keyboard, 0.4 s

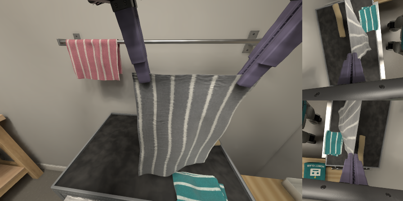R 182 53 191, -15 96 25, 12 -23 97, 2. L -15 53 216, 20 96 20, -11 23 -97, 2. Base. Head 15 28. Camera 1400, 0 47 88, 100 0 0

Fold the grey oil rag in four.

R> a57 r2 s1 k3 L> a58 r2 s1 k3
